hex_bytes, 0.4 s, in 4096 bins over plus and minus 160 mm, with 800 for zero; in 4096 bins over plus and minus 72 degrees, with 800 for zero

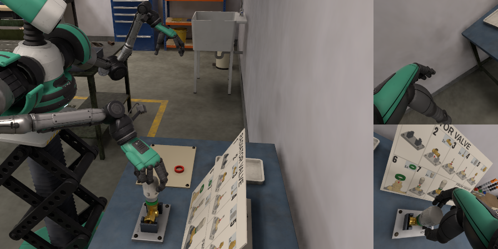R -105 577 721, -1 100 0, 85 1 -53, 56, tips 15 11 124, 24 82 126, 6 82 125, -10 40 66, -21 40 59. L -84 427 1469, 0 100 0, -99 0 11, 96, tips 15 12 123, 21 -106 124, 4 -106 125, -13 -107 122, -28 -104 102. Base. Camera 726, 0 48 88, 100 0 0

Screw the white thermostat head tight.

7F38127F87F47FE60393080085D800800782800800789801800800800800800800800800800800800800000800800800800800800800800800800800800800800800800800800
